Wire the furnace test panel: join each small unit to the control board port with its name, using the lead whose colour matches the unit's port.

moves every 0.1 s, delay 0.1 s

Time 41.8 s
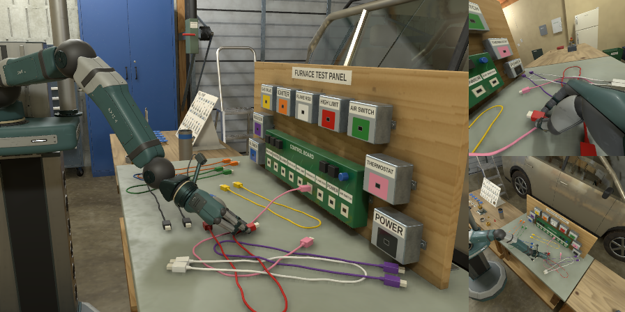C514 R505597466585550519522500402006t517531625i516560626m507544565e402507511

R497506496503504485500
R498504497501502494500
hold
hold
Rt498509498m500500501
R499503498t498505498i500497498m500500502
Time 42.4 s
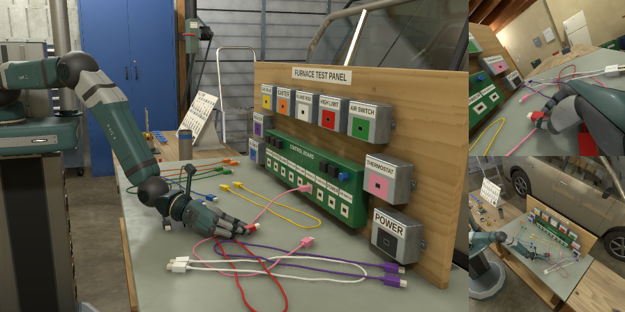C514 R505597465591537517519500402006t517531625i516560626m507544565e403512510

Rt498498499i499505499
Rt498493499i499510499m500500507
Rt498492499i499510500m500500507
Rt497492499m500500507
Rt497493500i500502500m499501506
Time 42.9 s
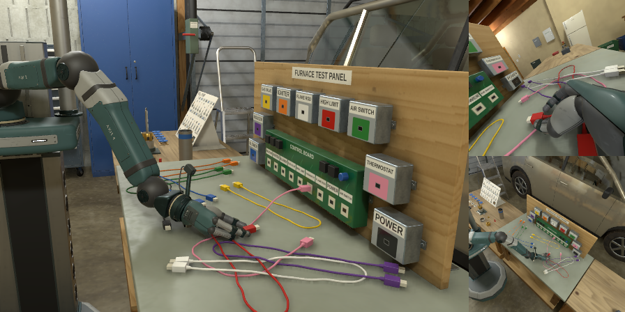C514 R505597465591537517518500402015t517526624i515569625m506543571e403512510

hold
Rm500502504
R499500501t497496500
R496496501t496496500
R490490499500501500500t496497500
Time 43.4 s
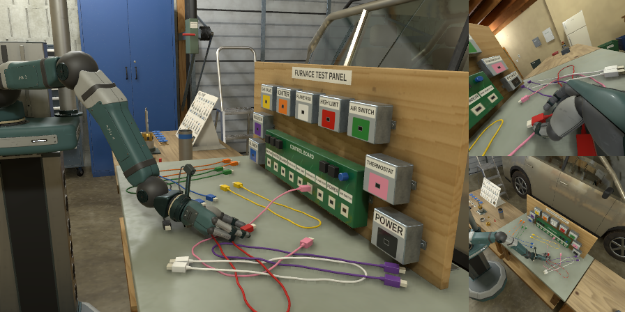C514 R504597465591537517518500402020t516522624i515570625m506544576e402510510

R484484498t497499501
R479482498500502500500t501502501m500500499
R477484498500502500500t502503500m500499498
R482489498
R489493499500501500500m500499498
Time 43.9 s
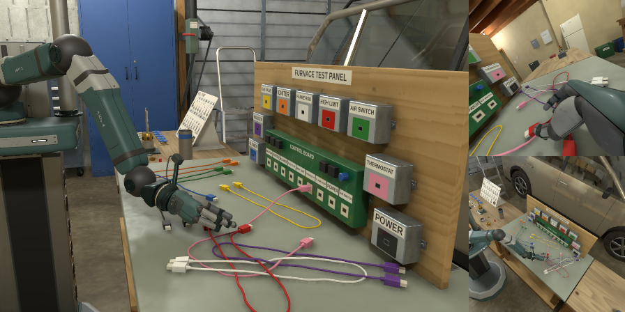C514 R496590464592538514516500401021t514522625i515570625m506544576e399501509

R494497500t501501500
R497498500
hold
R499499500
hold
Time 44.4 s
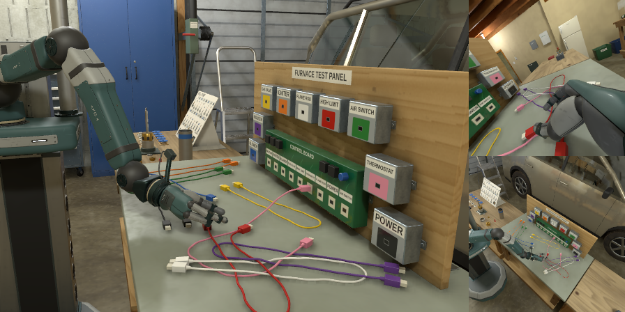C514 R492588463592538513515500401018t515524624i515570625m506543574e398497509

hold
hold
R502493498498499506500
R504485495495496513500
R506476492491493521500
R507472491489490526500
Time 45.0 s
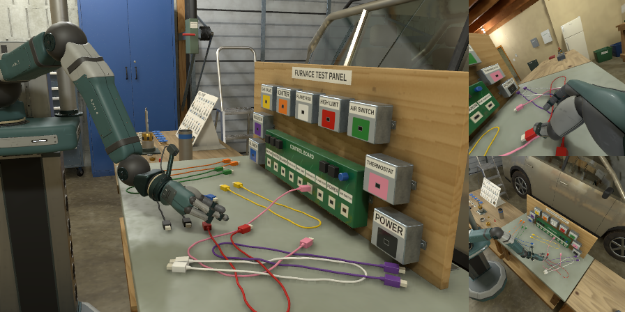C514 R493585462586549514518497402018t515524624i515570625m506543574e395490510

R507474491491490524500
R504481494494492518500
R502490497497495509500
R501496499499498503500
R500500499
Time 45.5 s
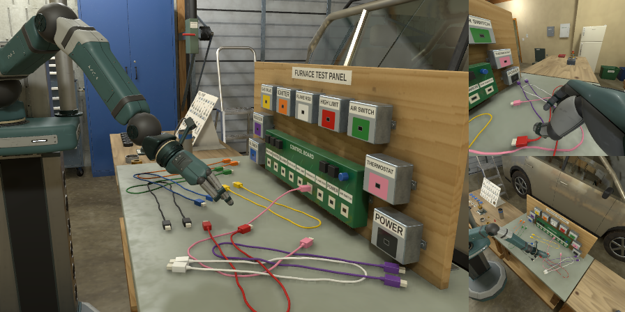C514 R495576459564575517533493406018t515524624i515570625m506543574e392483511

R500500499500500500500
B498500500
B491500501
R499500501 B482500503
R499499502 B479500504
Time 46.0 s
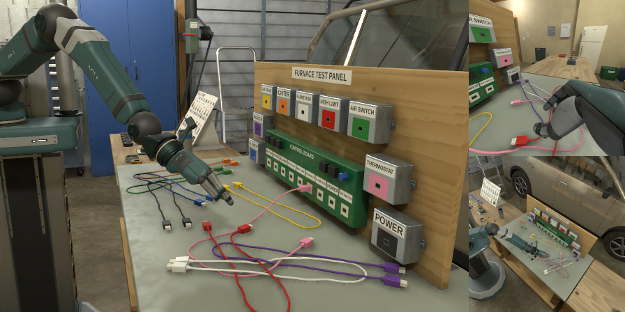C514 R494576461564575517533493406018t515524624i515570625m506543574e391484515

B486500503
hold
hold
hold
hold
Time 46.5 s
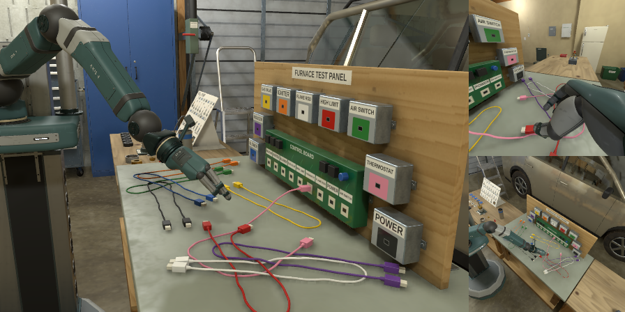C514 R494576466564575517533493406018t515524624i515570625m506543574e390484518

hold
hold
R501504497498497506500
R503509494496493513500
R506517489493488520500
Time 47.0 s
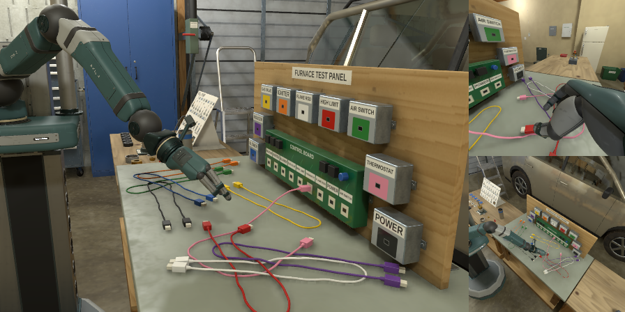C514 R494577466559579517537493407018t515524624i515570625m506543574e391485518

R507520486493485523500
R505518488494486520500
R503512492496489514500
R502506496498494508500
R501502498499497504500
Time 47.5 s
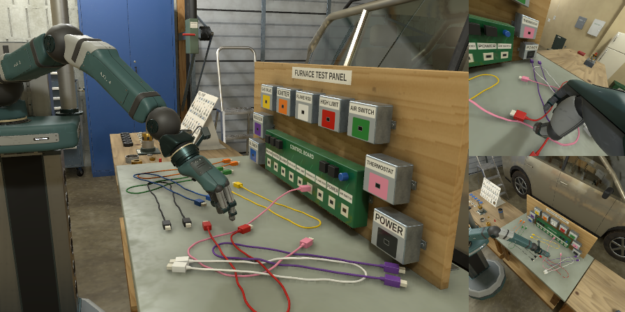C514 R495586461526595518558500418018t515524624i515570625m506543574e395498514

hold
R500500499
hold
hold
hold
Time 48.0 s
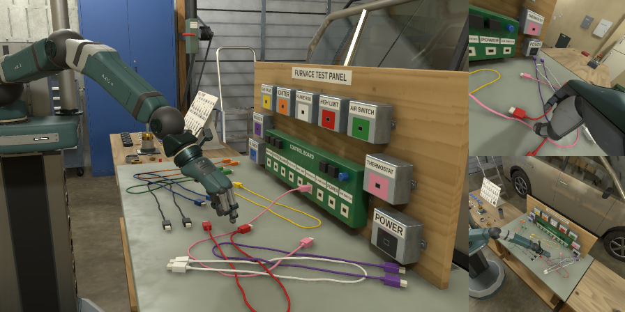C514 R495586460524595518559501419018t515524624i515570625m506543574e395499514

R503502503500499500500t500502500i500499500
R507505505500498501500t500506499i500495499m500500498
R513508509499497501500t500501500i500499500m499500500
R517510511499496500500t500504499i500496499m500500499
R517513512499496500500t500499500i500501500m500500501
R514513510499496500500t500504500i500497500m500500499
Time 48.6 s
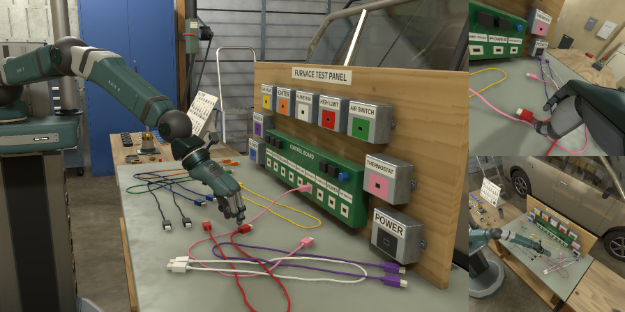C514 R500590464523596518562500422013t515527624i516567625m506543573e398504515

R509512506t501507499i501494499m500500497
R504510502t501508498i501492498
R501508501500500500500t499496501i499502501m500500502
R500505500m500500502
R500504500t499492502i499507502m500500502
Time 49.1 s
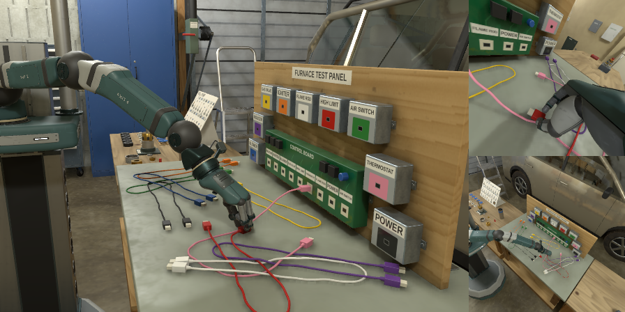C514 R504595467521596518565500424008t516531623i516564625m506543572e400512516

Rt500497500i500502500m500501502
Rt500499500
Rt500507500i500495500m500500501
Rt500505500i500496500
Rt500505500i500496500
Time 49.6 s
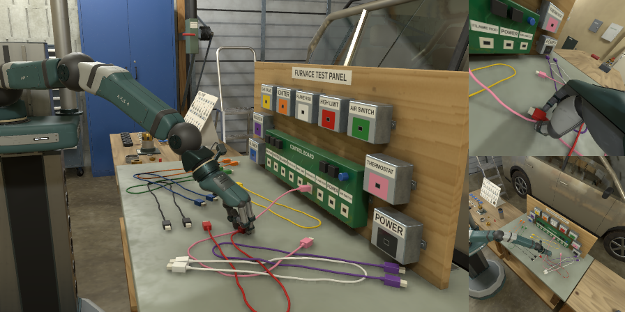C514 R504596466521596518565500424009t515530624i515565626m506543574e400513516

Rt500505500i500495500
Ri500495500
Rt500505500i500497500
Rt500505499i500495499
Rt501509497i502491497m500500498
Rt501513496i502486496m500500497
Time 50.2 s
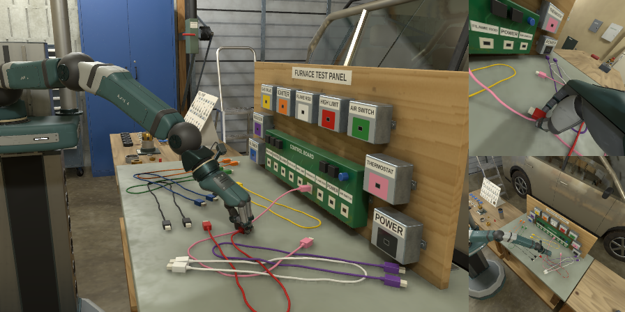C514 R504596466521596518565500424005t515533625i515562626m506543574e400512516

Ri502487496m500500497
Rm500500497
Rm500500497
Rm500500497
hold
Rm500500497
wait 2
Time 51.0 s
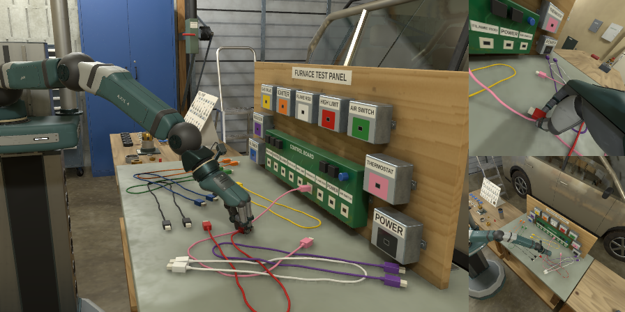C514 R504596466521596518565500424004t515533625i515561626m507544567e400512516

R498501500506511491500t501511497i502489497m500500497
R496503500512522482500t501510497i502490497
R494505500515526475500i501491498
R493506500515525470500t501509498i501492498m500501499
R494508500513521467500t502508498
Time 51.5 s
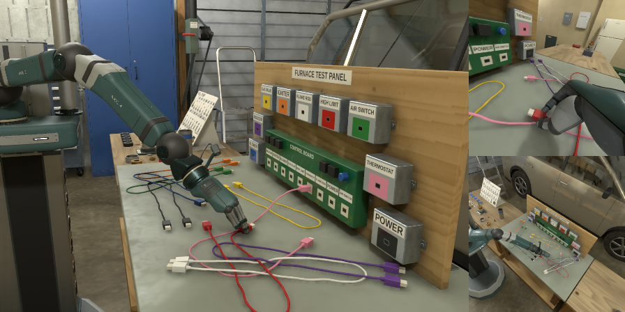C514 R504596466558578522536499407004t514534624i515562626m507544564e399505516

R494509500511517466500t501507498m500501500
R495510501508512468500m500500501
R497509501506508473500
R498507500504504484500m500500501
Rm500500501
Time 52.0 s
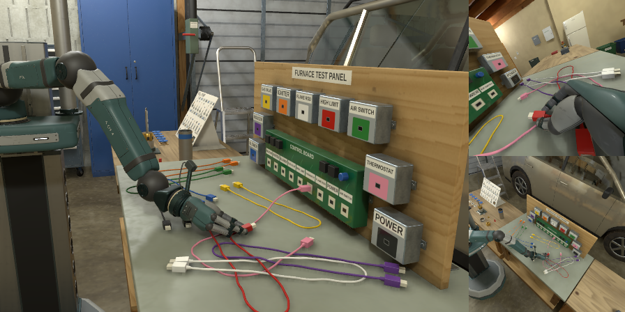C514 R503597467591540515517500401004t515534624i516562626m507545564e400512515

hold
hold
R500502500t501508498i501490497m500500501
R500499500t501514496i502484495
R501491503t502519494i503479492m499500500
R502481506500499499500m500500499
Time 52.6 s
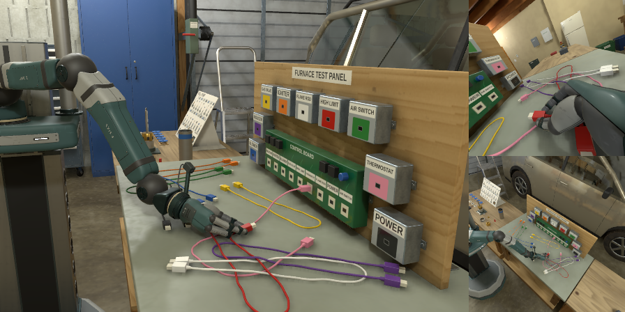C514 R503597467591538515516501401004t515534624i516562626m507544565e400512515

R504467512500499498500t502519493m500501498
R506455519501498498500
R509447528502497498500
R511448535503496497500
R513461540503495496500
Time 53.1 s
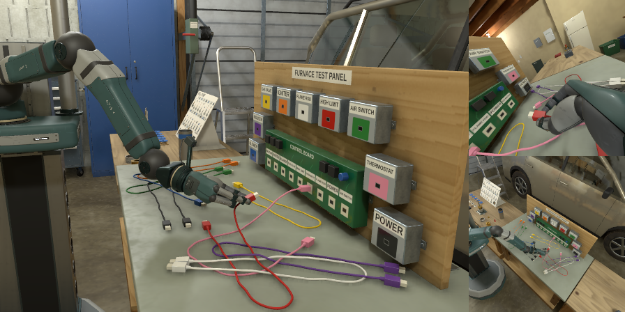C514 R506576476592535520520502402004t514534624i515561626m507545564e398493522

R516480544503494496500
R519504547504494497500
R521522547504494497500
R522531541503494497500
R523531534503495497500
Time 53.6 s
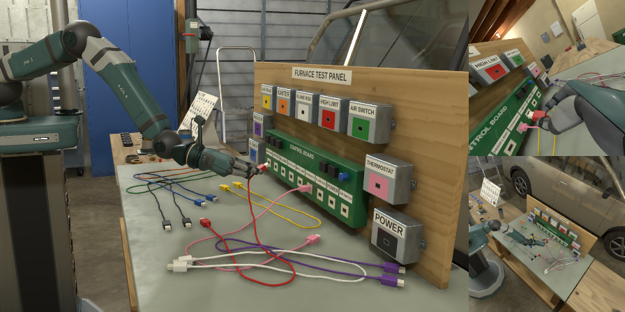C514 R515574500591527531531507405004t514534624i515561626m507545564e403497531

R523526523502496498500
R523521513
R521516506500498500500
R519512503
R513507501
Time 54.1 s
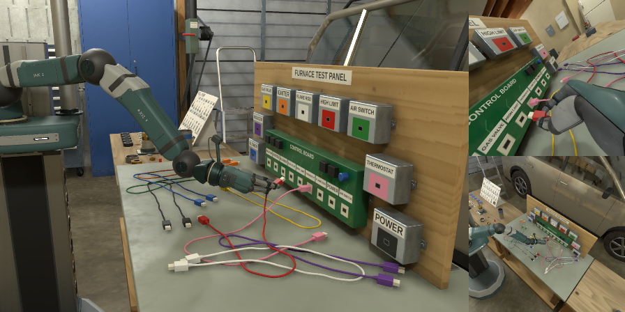C514 R527586509590525537536508407004t514534624i515561626m507545564e408514534

R507504500
R504502499
R502501499
R501501500
hold
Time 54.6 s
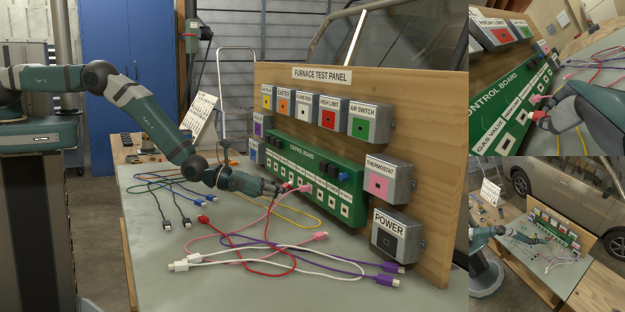C514 R531588509589525537536508407004t514534624i515561626m507545564e408518534

R500500500
hold
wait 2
R494500504499500500500
R488501509498499501500
R481502519496497503500
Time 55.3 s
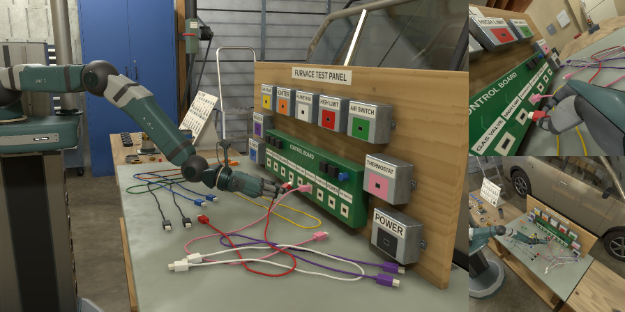C514 R529588510589525538537507407004t514534624i515561626m507545564e408515534

R478503528495495504500
R480504536494494504500
R484506539494493504500
R489511531495494504500
R494515521497496503500
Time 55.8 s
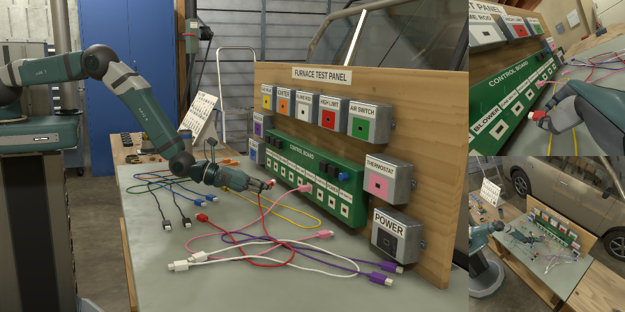C514 R519591526583535543545501411004t514534624i515561626m507545564e408506540

R497516511
R499514505
R500509502
R500506501
hold
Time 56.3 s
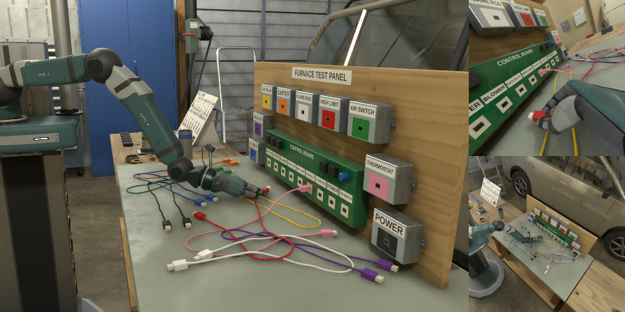C514 R518597530582537544547500412004t514534624i515561626m507545564e409510541

hold
R500500499
R500496496
R502490489500502500500
R504485480500503499500
